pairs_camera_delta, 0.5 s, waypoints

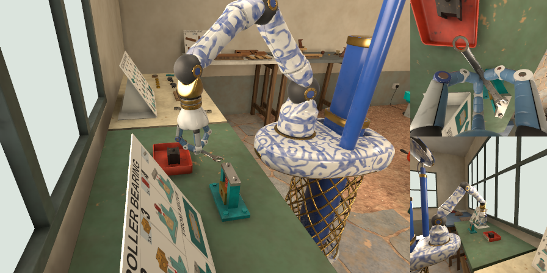R -30 44 773, 6 87 50, 97 8 -24, 7, tips 0 -8 133, 17 10 133, -6 3 133. Base. Camera 508, 2 -89 -46

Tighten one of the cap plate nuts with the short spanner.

position x=+11 y=+9 z=+1 rotation rx=+0.8 ry=+1.4 rz=-0.5 grip=-7 thumb thumb_x=+0 thumb_y=+3 thumb_z=-2 index index_x=-6 index_y=-3 index_z=-4 middle middle_x=+5 middle_y=-2 middle_z=-4 | base forward=+0 left=+0 turn_left=+0.0
